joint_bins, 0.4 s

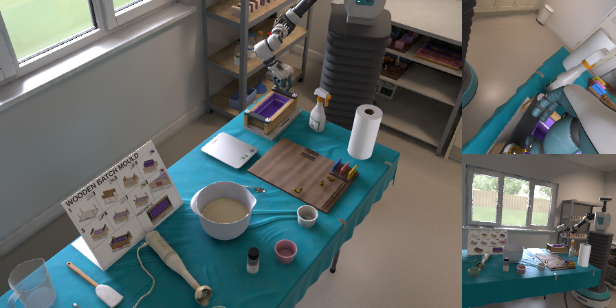R joints 13 38 94 74 -93 -67, 420 -338 123, 0 1 -100, 25 97 1, 29, tips 16 28 124, 24 72 125, 6 72 125, -10 40 66, -22 39 60. Torso joints 407. Base. Camera 2376 -113 1434, -72 -18 -67, -24 97 0

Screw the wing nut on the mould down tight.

128 131 133 130 127 132 51 130 132 128 128 121 128 128 123 128 128 128 128 128 128 128 128 128 128 128
